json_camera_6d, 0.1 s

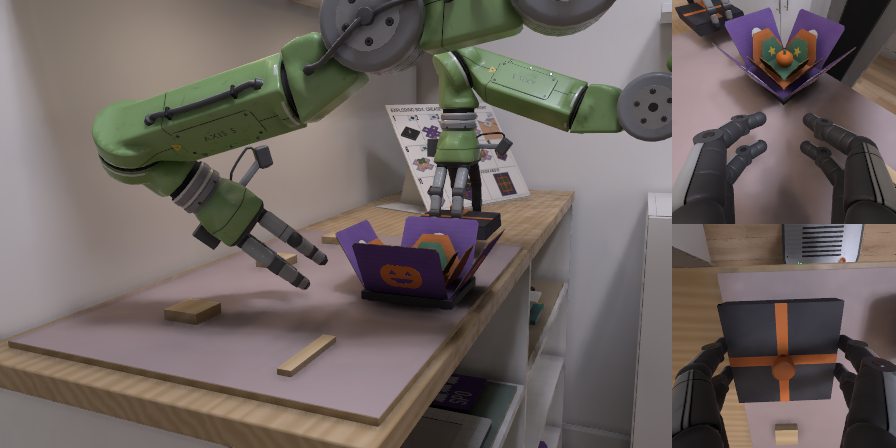R 211 -13 1092, 2 98 19, -44 18 -88, 117, tips 19 -68 148, 18 65 147, -18 65 147, -18 -67 147. L -43 50 800, 74 57 36, 32 16 -93, 40, tips 18 28 146, 18 -28 146, -18 -28 146, -18 28 147. Base. Camera 1124, -2 -98 -18
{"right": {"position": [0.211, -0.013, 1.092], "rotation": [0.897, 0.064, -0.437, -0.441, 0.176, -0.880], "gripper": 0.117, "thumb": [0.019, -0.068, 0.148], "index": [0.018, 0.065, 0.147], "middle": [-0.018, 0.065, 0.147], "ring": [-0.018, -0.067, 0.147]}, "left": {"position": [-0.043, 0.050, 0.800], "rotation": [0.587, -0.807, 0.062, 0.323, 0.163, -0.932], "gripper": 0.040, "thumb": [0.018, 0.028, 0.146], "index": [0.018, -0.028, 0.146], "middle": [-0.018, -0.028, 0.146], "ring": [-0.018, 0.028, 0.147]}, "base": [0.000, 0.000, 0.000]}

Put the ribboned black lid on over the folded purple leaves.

{"right": {"position": [0.211, -0.016, 1.092], "rotation": [0.898, 0.061, -0.437, -0.440, 0.177, -0.880], "gripper": 0.102, "thumb": [0.019, -0.055, 0.151], "index": [0.018, 0.044, 0.150], "middle": [-0.018, 0.042, 0.151], "ring": [-0.018, -0.043, 0.150]}, "left": {"position": [-0.044, 0.050, 0.800], "rotation": [0.588, -0.807, 0.062, 0.323, 0.163, -0.932], "gripper": 0.040, "thumb": [0.018, 0.028, 0.146], "index": [0.018, -0.028, 0.147], "middle": [-0.018, -0.028, 0.147], "ring": [-0.018, 0.028, 0.147]}, "base": [0.000, 0.000, 0.000]}
